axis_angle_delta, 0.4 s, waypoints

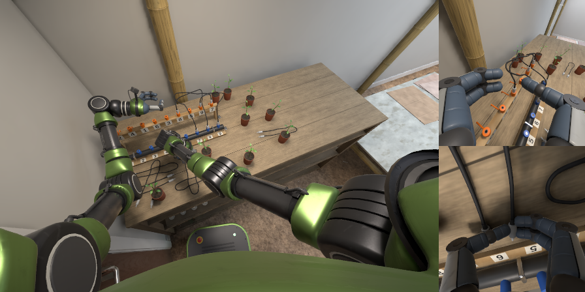R 558 126 857, 11 10 -99, -8 99 9, 5, tips 0 -10 125, 12 12 128, -12 12 130. L 723 189 1147, 67 -67 -31, -71 -71 0, 27, tips 0 23 129, 12 -22 130, -12 -21 131. Base. Camera 100 -7 1708, 51 -7 -86, -13 -99 0

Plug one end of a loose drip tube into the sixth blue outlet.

right position: 0.0 -0.1 1.1; rotation: -0.32 0.94 0.08 0.1; gripper: 0.0; thumb: 0.0 0.4 -0.1; index: 0.0 -0.5 -0.1; middle: 0.0 -0.8 -0.4
left position: 0.1 0.0 0.0; gripper: 2.8; thumb: 0.0 0.1 0.0; index: 0.0 -0.1 0.0; middle: 0.0 -0.1 0.0
base: 0.0 0.0 0.0
